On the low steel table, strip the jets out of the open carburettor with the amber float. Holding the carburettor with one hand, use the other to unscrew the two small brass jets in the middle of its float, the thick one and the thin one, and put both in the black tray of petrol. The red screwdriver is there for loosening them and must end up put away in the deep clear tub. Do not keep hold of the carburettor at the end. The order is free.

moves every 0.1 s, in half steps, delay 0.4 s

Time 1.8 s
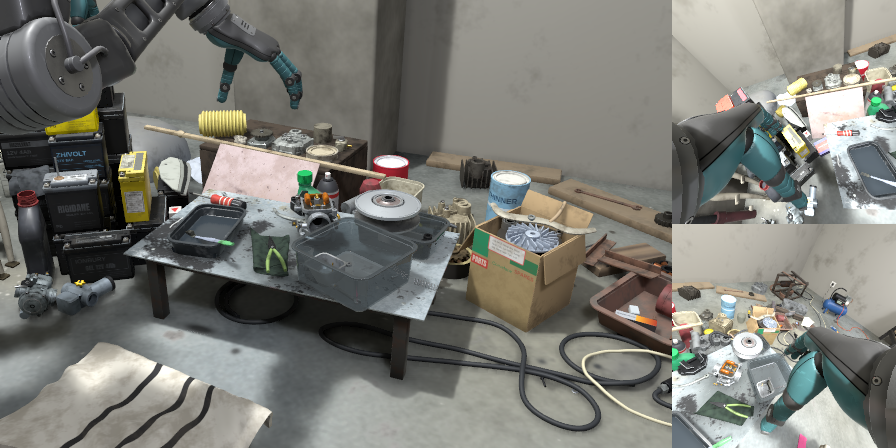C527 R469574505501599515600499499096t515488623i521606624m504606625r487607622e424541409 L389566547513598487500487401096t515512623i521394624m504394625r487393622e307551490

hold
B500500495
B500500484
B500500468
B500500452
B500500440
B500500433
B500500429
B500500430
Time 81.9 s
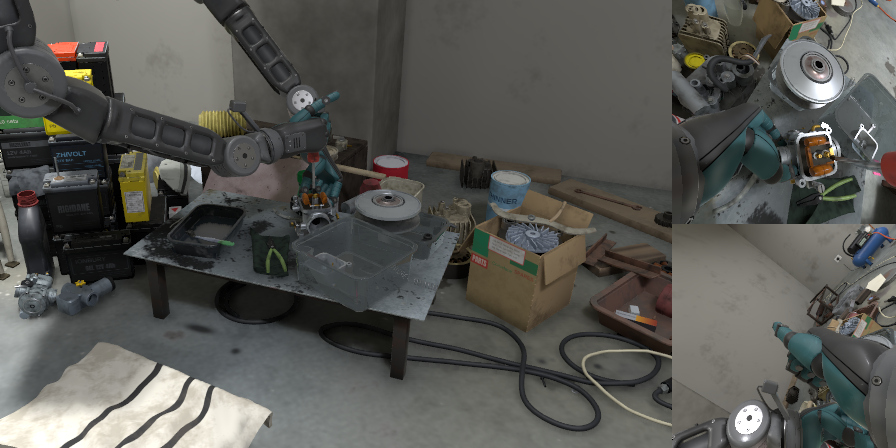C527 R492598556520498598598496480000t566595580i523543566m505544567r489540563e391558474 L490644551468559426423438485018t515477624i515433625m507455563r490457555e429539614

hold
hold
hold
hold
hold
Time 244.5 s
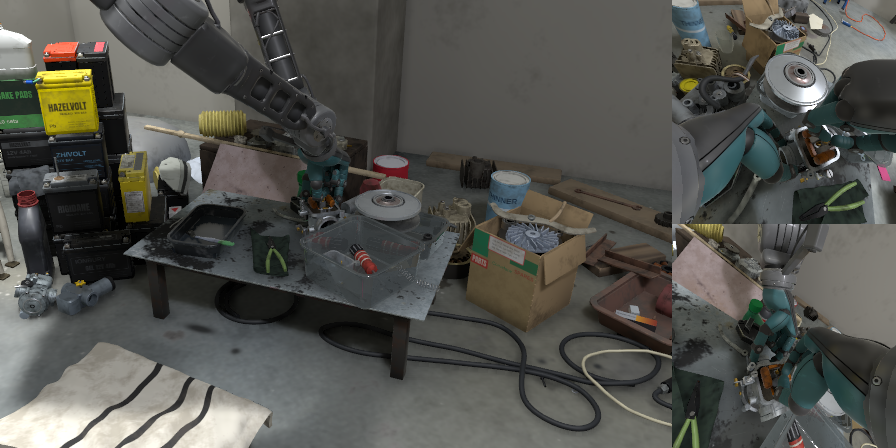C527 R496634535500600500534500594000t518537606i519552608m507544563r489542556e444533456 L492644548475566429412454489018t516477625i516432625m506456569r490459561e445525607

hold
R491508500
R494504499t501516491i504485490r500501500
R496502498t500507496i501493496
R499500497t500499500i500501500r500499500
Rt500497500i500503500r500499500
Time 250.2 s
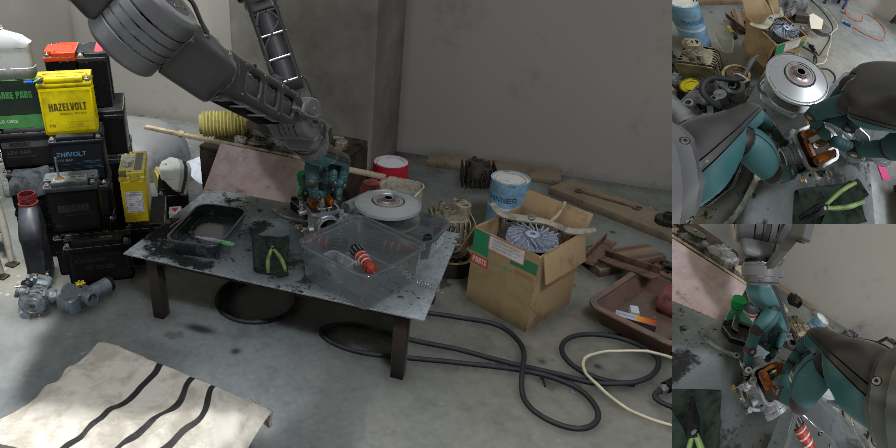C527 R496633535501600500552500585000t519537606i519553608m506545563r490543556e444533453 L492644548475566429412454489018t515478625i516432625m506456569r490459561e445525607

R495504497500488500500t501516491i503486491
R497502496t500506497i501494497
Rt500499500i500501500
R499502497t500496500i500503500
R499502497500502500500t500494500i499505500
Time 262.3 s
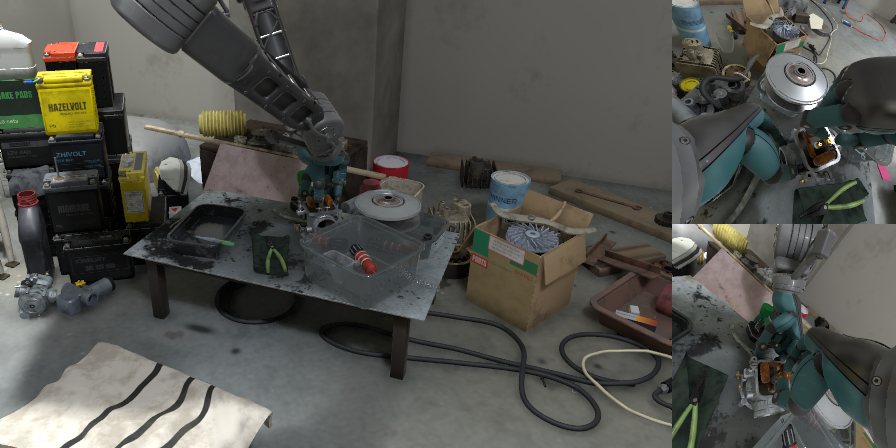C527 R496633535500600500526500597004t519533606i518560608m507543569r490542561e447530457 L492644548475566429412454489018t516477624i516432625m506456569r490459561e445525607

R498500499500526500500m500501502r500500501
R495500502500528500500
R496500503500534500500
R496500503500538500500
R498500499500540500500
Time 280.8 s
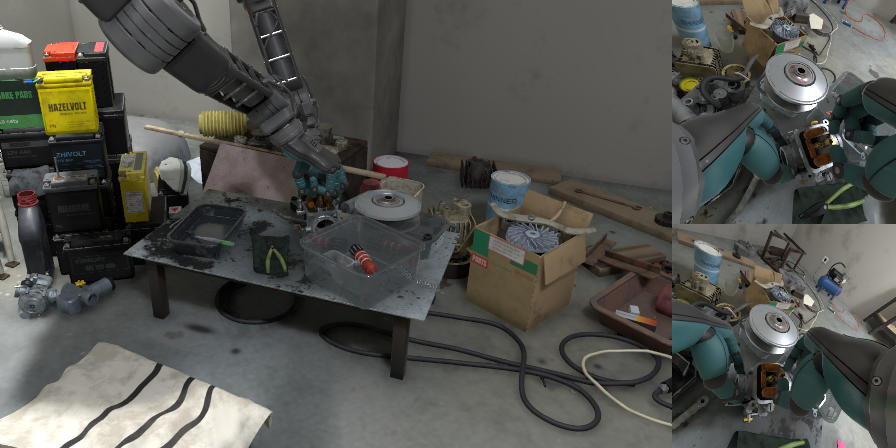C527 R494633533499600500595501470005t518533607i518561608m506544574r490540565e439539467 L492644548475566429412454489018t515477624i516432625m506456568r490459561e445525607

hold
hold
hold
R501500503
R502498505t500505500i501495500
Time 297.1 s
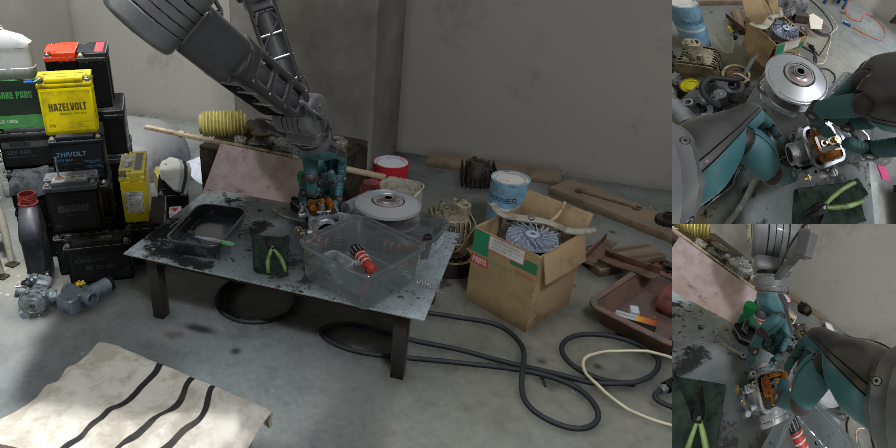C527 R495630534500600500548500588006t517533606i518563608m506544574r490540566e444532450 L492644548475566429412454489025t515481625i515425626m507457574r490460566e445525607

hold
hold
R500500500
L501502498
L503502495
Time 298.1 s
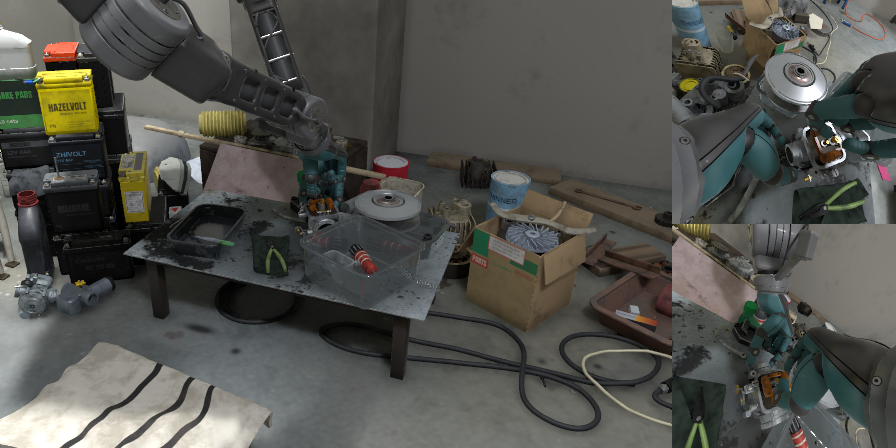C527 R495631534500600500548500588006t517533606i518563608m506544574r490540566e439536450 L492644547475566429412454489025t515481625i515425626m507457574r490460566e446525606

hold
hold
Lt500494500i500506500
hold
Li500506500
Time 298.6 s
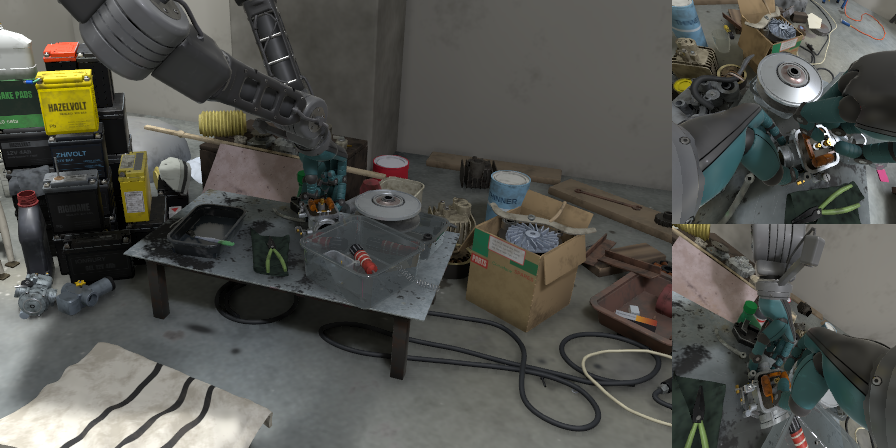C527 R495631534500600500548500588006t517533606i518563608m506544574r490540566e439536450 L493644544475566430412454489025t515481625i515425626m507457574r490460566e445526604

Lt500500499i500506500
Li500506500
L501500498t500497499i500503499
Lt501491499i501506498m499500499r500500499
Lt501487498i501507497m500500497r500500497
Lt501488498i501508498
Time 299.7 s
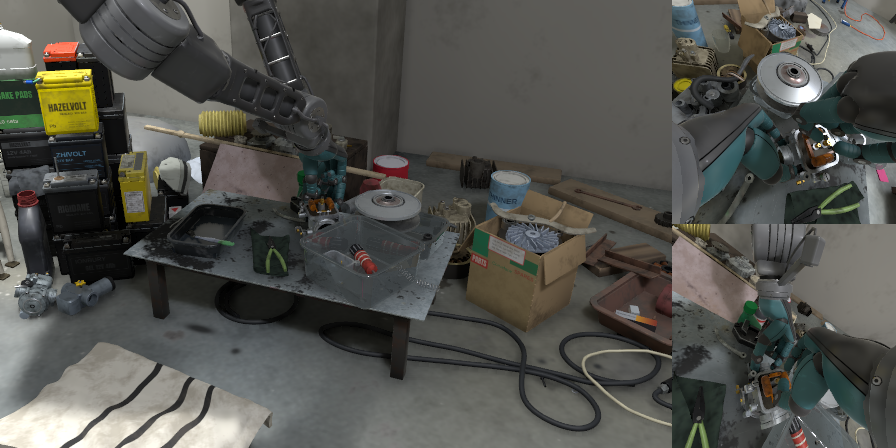C527 R495631534500600500548500588006t517533606i518563608m506544574r490540566e439536450 L493644544475566429412454489017t515477624i515432625m507457571r490460563e445526604

Lm500500497r500499497
L500500500
L501498503m500500497r500499498
L499496506
L497496510
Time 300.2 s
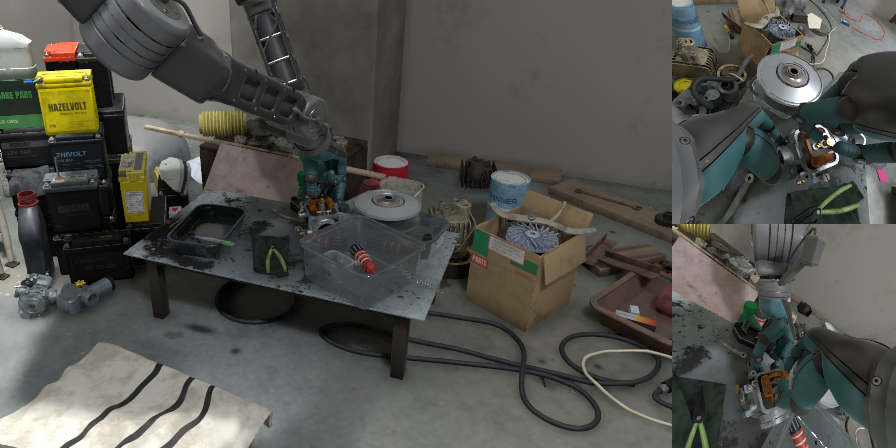C527 R495631534500600500548500588006t517533606i518563608m506544574r490540566e439536450 L493644544475566429412454489017t515477624i515432625m507456567r490459558e445526604

L497498514m500499499r500499499
L496500518
L496500518
L496498516
L497498514
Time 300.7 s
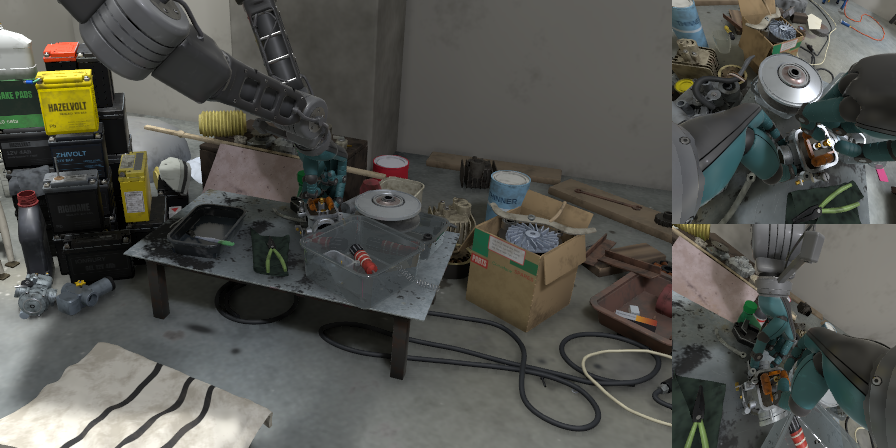C527 R495631534500600500548500588006t517533606i518563608m506544574r490540566e439536450 L493644546475566429412454489017t515476624i515432625m507456564r490458556e445525607

L499498511
L499500506
L500500500
hold
hold
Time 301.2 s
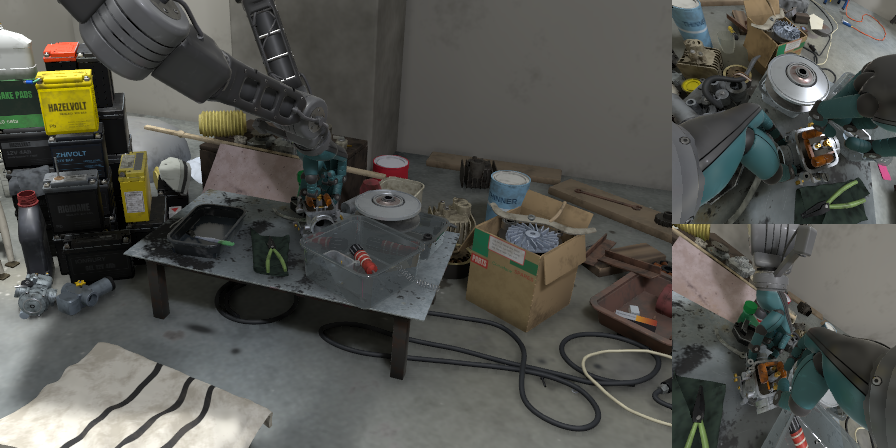C527 R495631534500600500548500588006t517533606i518563608m506544574r490540566e439536450 L492644549475566430412454489018t515476624i515432625m507455563r490458556e444525610

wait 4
L501500498
hold
hold
R500500500500522500500 L500500496
R499502502500546500500
R496504503500558500500 L500500496
R497504501501560498500
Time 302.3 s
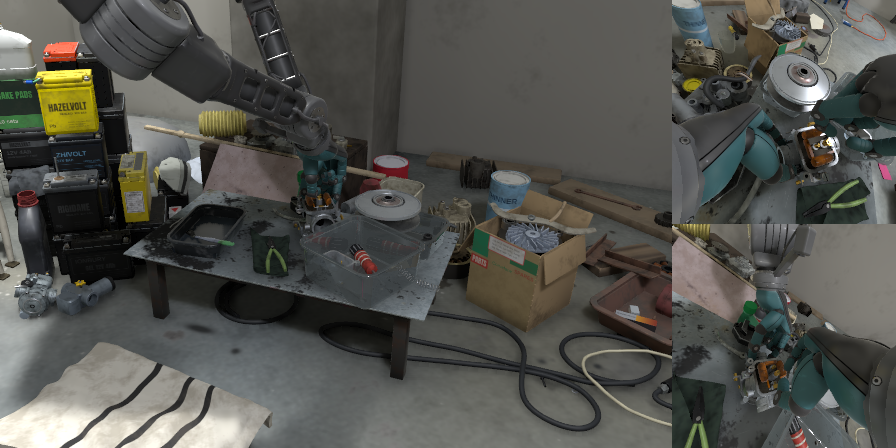C527 R495631534500600500548500588006t517533606i518563608m506544574r490540566e439536450 L492644550475566430412454489018t515476624i515432625m507455563r490458556e444525609

R500502500499562497500 L501500498
R500502500498562499500
R502502501500562500500
R499502502501562498500
R499502502499562497500
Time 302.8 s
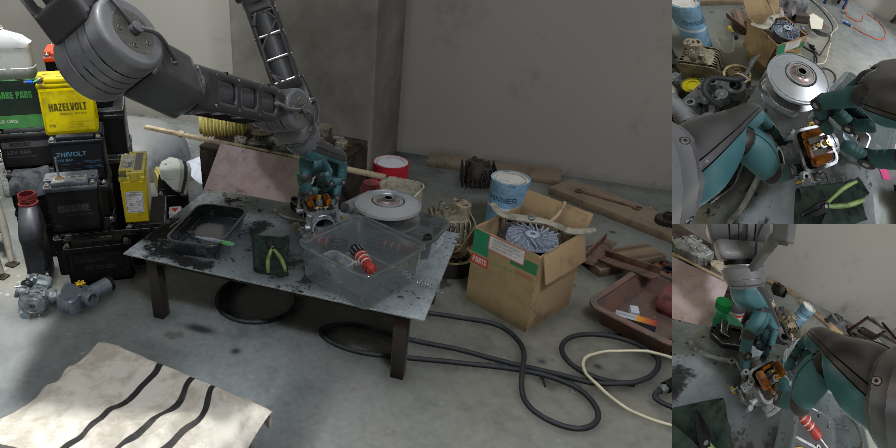C527 R494631535500600500580500560006t517533606i518563608m506544574r490540566e425548453 L492644549475566430412454489018t515476624i515432625m507455563r490458556e444525609

R497502501498562499500
R499502502498562499500e487502563
R499502502498560499500e502494559
R499500502500542500500
hold
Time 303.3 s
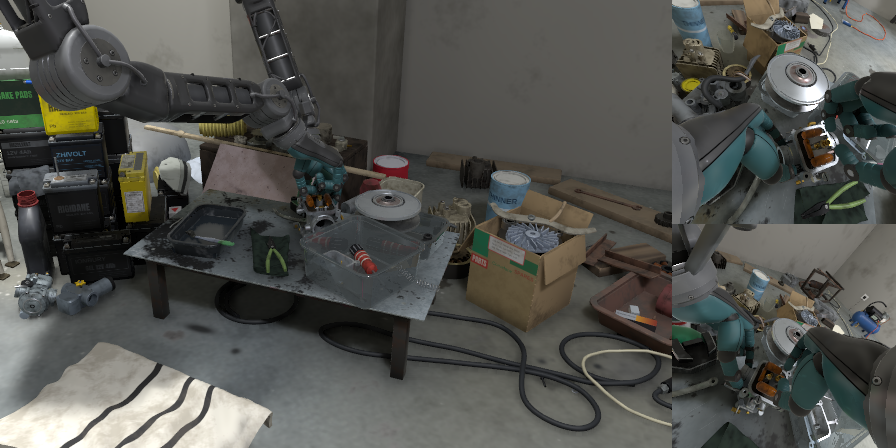C527 R494632535500600500600500507006t517533606i518563608m506544574r490540566e414554468 L492644549475566430412454489018t515476624i515432625m507455563r490458556e444525609

hold
hold
hold
R502500501
L500500500
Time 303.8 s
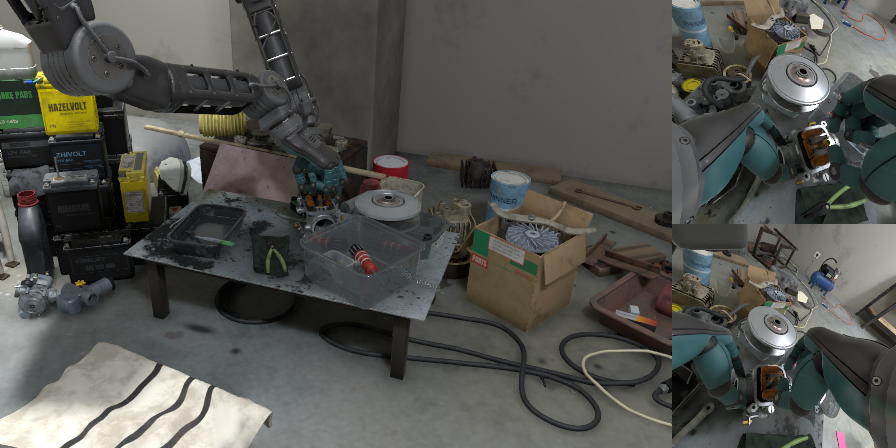C527 R494632536500600500596500471006t517533606i518563608m506544574r490540566e414553476 L492644549475566430412454489018t515476624i515432625m507455563r490458556e444525609

hold
R501500498
hold
hold
R501504498e510498498
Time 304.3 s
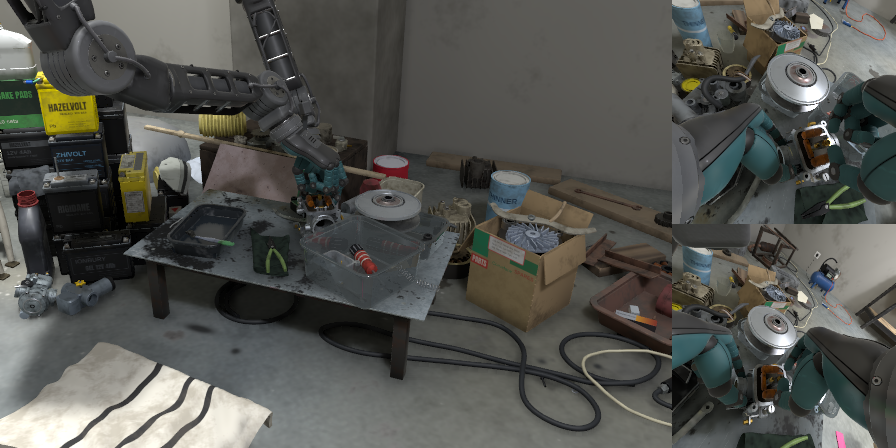C527 R494632536500600500596500472006t517533606i518563608m506544574r490540566e414553476 L492644549475566430412454489018t515476624i515432625m507455563r490458556e444525609

R501508498t500504500i500496500e513496495
Re510498498
hold
Ri500496500
hold
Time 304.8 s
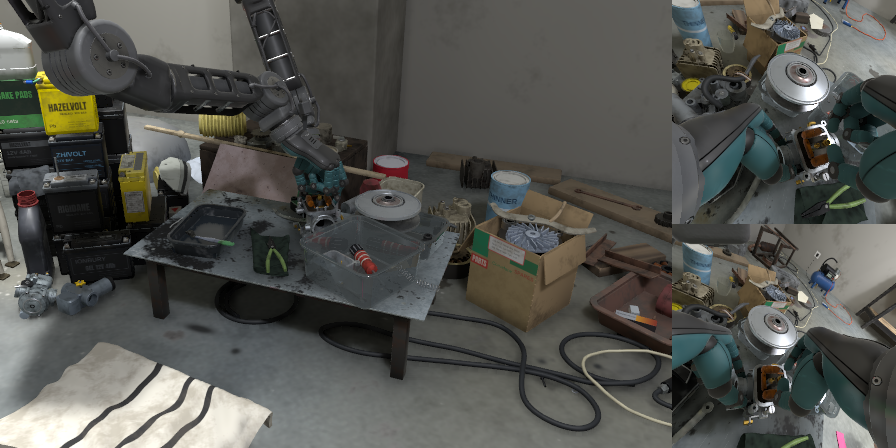C527 R494633535500600500596500472005t517533606i518562608m506544574r490540566e415552475 L492644549475566430412454489018t515476624i515432625m507455563r490458556e444525609

Rt500501500i500496500
Rt500496500i500496500
hold
Rt500500499i500500499
Rt501508497i501495496m500500498r500500498
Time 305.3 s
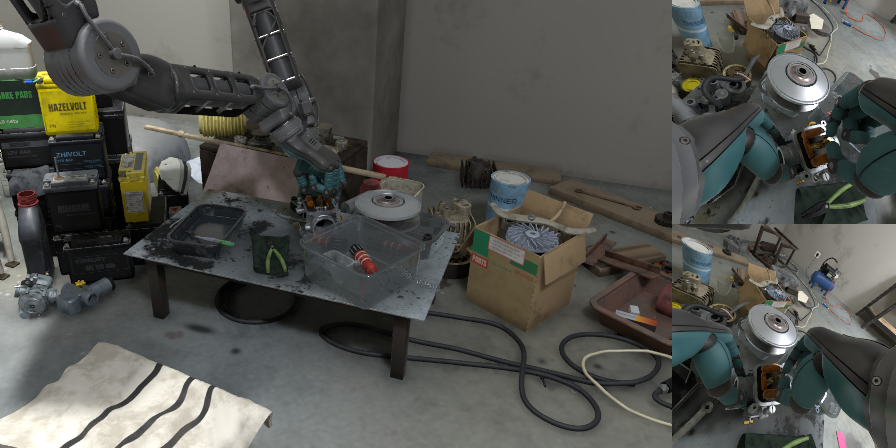C527 R494633535500600500596500472000t517537606i518557608m506544574r490540566e416552475 L492644549475566430412454489018t515476624i515432625m507455563r490458556e444525609

Rt500504500i500498499m500500501r500499500
Rt500503501i500498501m500500501r500500501
Rt500502502r500500501
Rt500503501
Rt500504500
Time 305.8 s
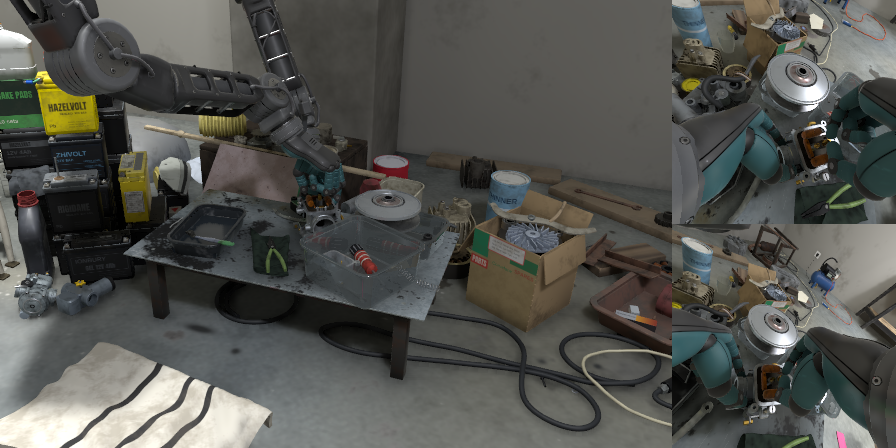C527 R494633535500600500596500472000t518539605i519552606m506544573r490540565e416552475 L492644549475566430412454489018t515476624i515432625m507455563r490458556e444525609

Rt501504498i501496497m500500499r500500499
R501502498t502510493i503489492m500500497r500500497
R498506499t503516489i504483488
R497508501t503516489i504482488m500500497r500500497e507498499
R495508502m500500497r500500497e509498500
Ri504484489m500500497
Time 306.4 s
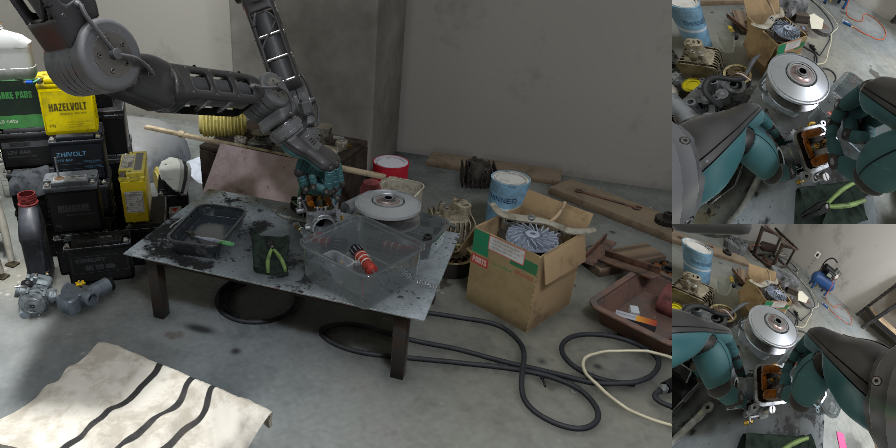C527 R494633535500600500596500472000t517542606i519553608m506544574r490540566e416552475 L492644549475566430412454489018t515476624i515432625m507455563r490458556e444525609

Rm500500497r500500497
Rm500500497r500501497
Rm500500497
Rm500500497r500501497 Lt503491499r500499500
Rm500500497r500501498
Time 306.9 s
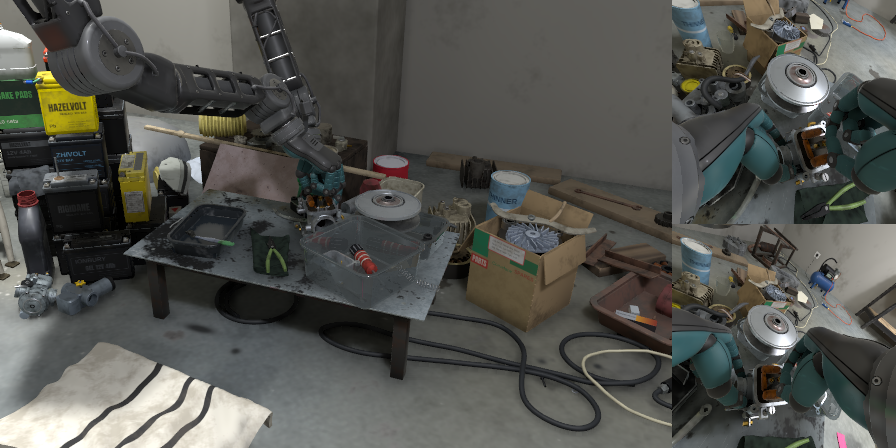C527 R495633535500600500596500472000t517542605i519552607m507544569r490540561e417552475 L492644549475566430412454489018t514476624i515432625m507455563r490458556e444525609

hold
Rm500501498r500501499
Rr500501499
hold
hold
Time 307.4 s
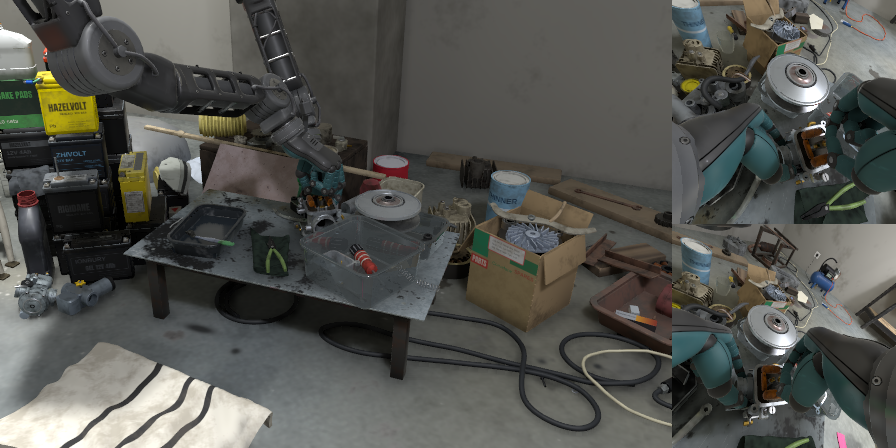C527 R495633535500600500596500472000t517542605i519552607m507544564r490542557e417552475 L492644549475566430412454489018t514476625i515432625m507455563r490457556e444525609

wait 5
R492510503499458502500
R495510502499414502500
R495510497498396499500e533486407
R495510497500402500500e551472420
R495510497500436500500
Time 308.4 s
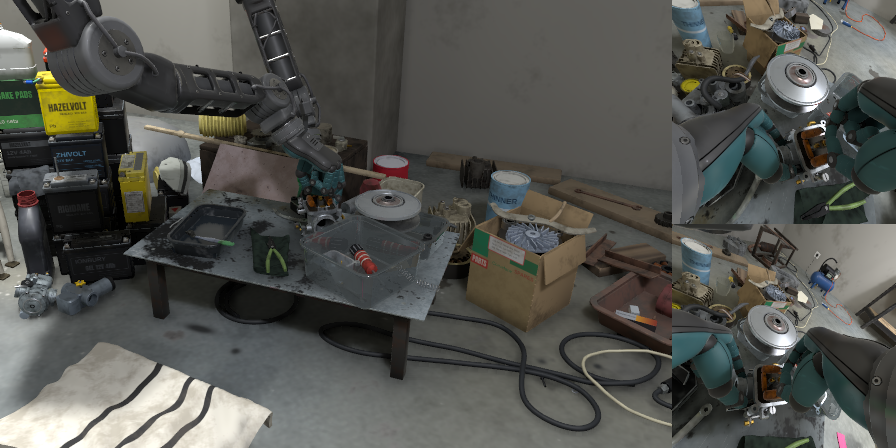C527 R495633536500600500598500482000t517542605i519552607m507545563r490543556e417552472 L492644549475566430412454489018t515476625i515432625m507455563r490457556e444525609

hold
hold
hold
R492510494499500502500
R495508493
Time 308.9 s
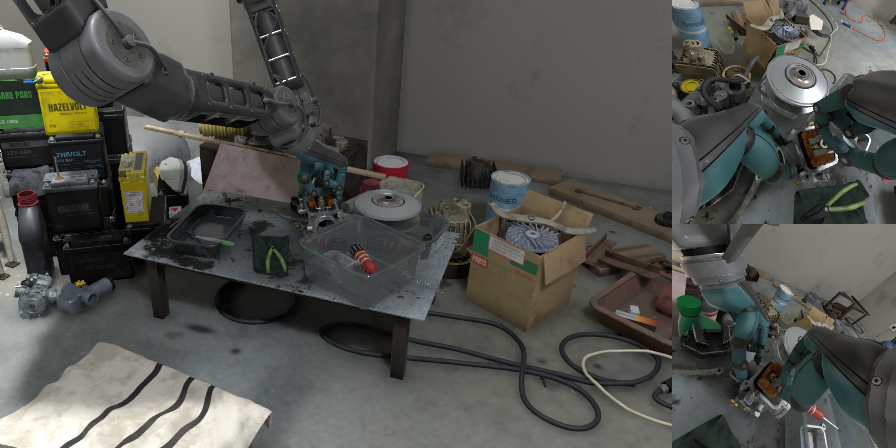C527 R496633536501600500589499546000t517542605i519552607m507545563r490543556e425548456 L493644549475566429412454489018t515476625i515432625m507455563r490457556e444525609

R495504493
R496498494
R496496494t502510493i502489492m500500502r500499502
Rt501499499i500500498m500499504r500498506
Rt500492501i499508500m500499509r500499507
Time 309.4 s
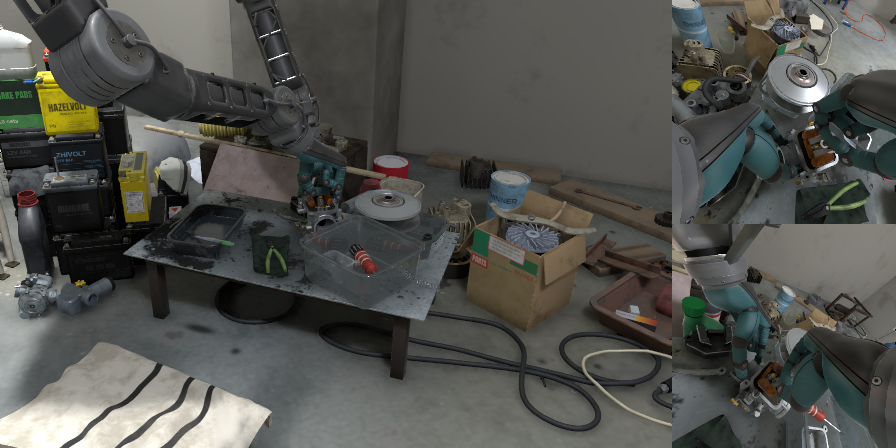C527 R495633536501600500589499546000t517542605i519552607m507545563r490543556e425548456 L492644549475566430412454489018t515476625i515432625m507455563r490457556e444525609

Rt500491502i499509501m500500508r500500507
R502500501i499507501m500500507r500499505
Rm500499503
Rt500499500m500500502
R501500498500504500500
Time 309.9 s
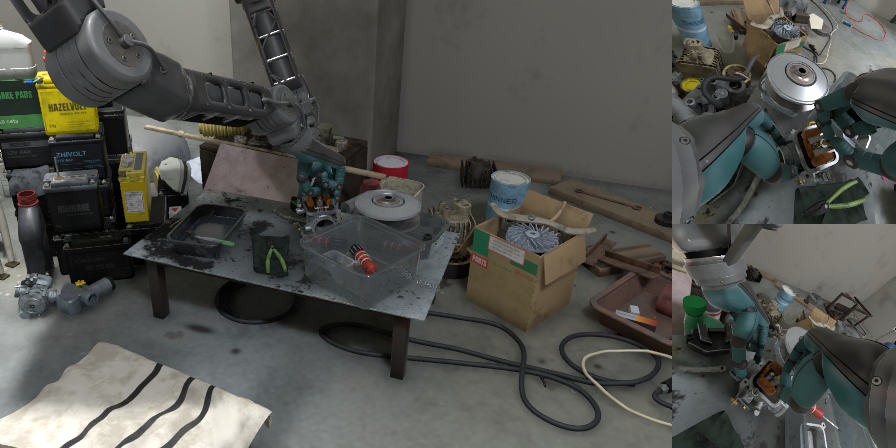C527 R495633535500600500589500546000t518536606i519557607m507544571r490541563e425548455 L492644549475566430412454489018t515477625i515432625m507455563r490457556e444525609

R501500498500528500500
R498502499500554500500
R495502502500568500500
R495502502500570500500e472514562
R497500501500570500500
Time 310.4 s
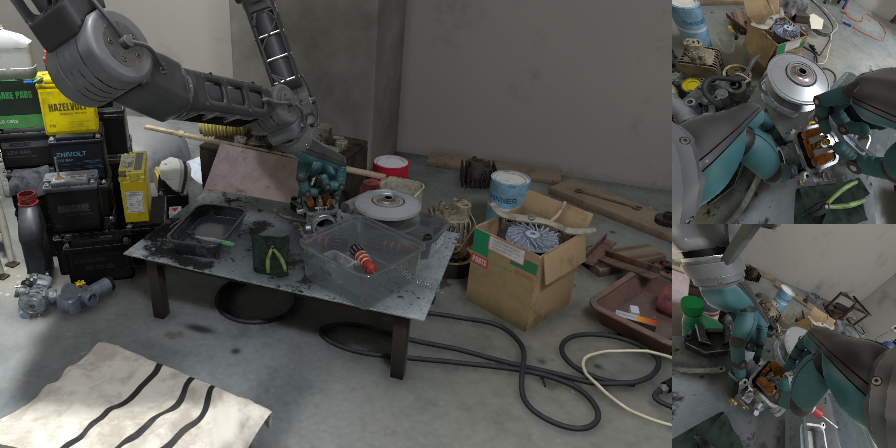C527 R495633535500600500592500539004t518533606i518561608m507544574r490540566e424549457 L492644549475566429412454489018t515477625i515432625m507455563r490457556e444525609

R501500498499566497500
R501502498498542499500
R500504500 Lt500490497
hold
hold
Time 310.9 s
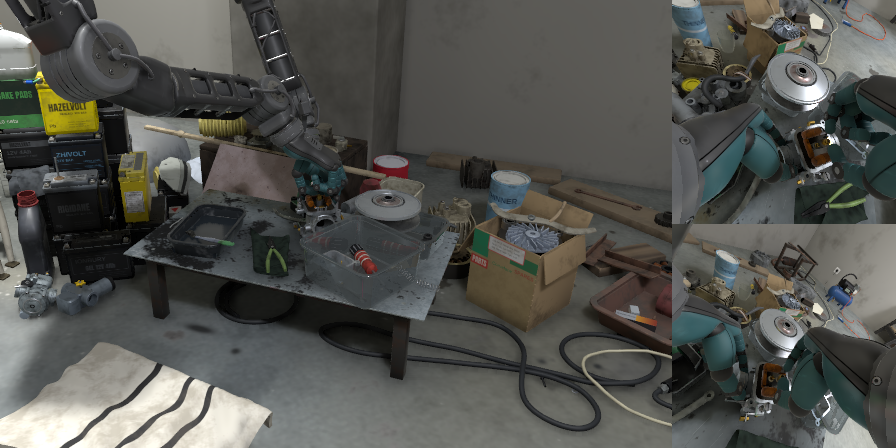C527 R494633535500600500598500478004t518533606i518561608m507544574r490540566e416552473 L492644549475566430412454489018t516476625i515432625m507455563r490457556e444525608

hold
hold
hold
hold
R498500499
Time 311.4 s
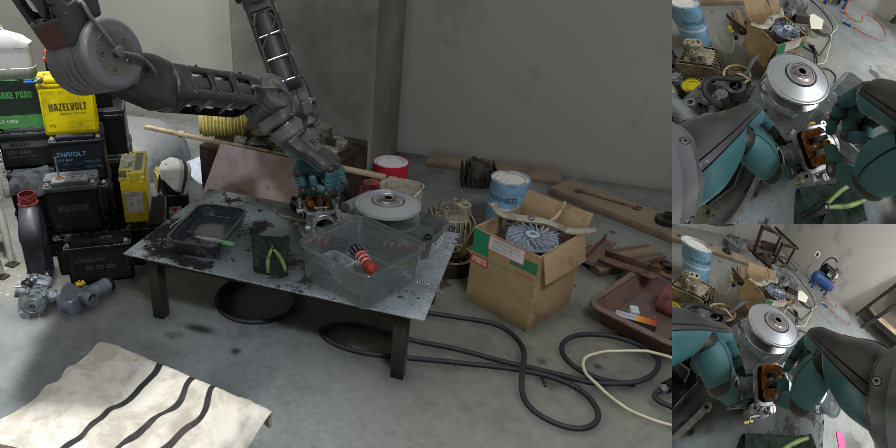C527 R494634535500600500596500472004t518533606i518561608m507544574r490540566e416552476 L492644549475566429412454489018t515476624i515432625m507455563r490457556e444525608

Rt500505500i501495500
hold
R498500499i500495500
Ri500495500
Rt500501500i500495500
Rt500501500i500498500
Rt500501498i500497498 Lt502491498
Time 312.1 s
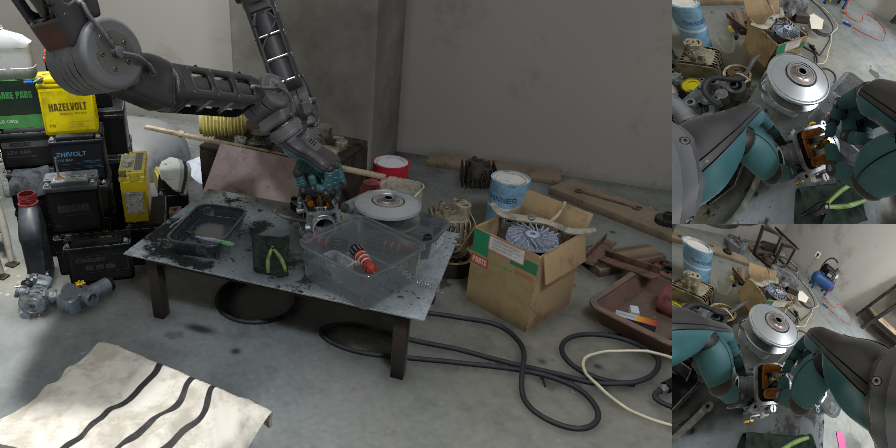C527 R494634535500600500596500472000t518537606i519556608m507544574r490540566e416552475 L492644549475566429412454489018t515476624i515432625m507455563r490457556e444525608

Ri501497497m500500498r500500499
Rt501504498i501495498r500501498
R498504499i501495498m500500497
R497506501t501505498i501494498r500501498
Rt501506497i501494497m500500498r500500498
